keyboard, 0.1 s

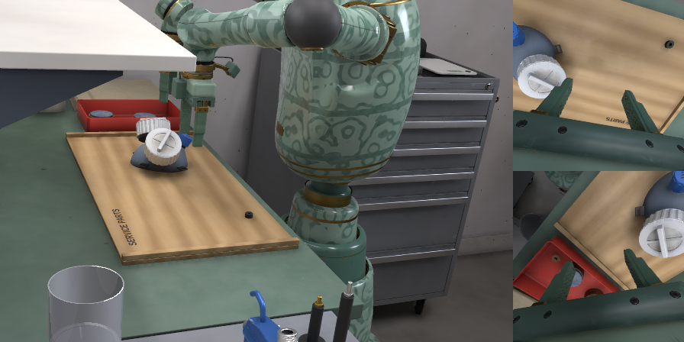R -170 437 1632, 0 100 0, -12 0 -99, 75. L -85 432 1318, -1 100 0, 39 0 -92, 75. Base. Camera 570, 4 35 93, 99 -11 0

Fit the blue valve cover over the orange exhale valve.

esc
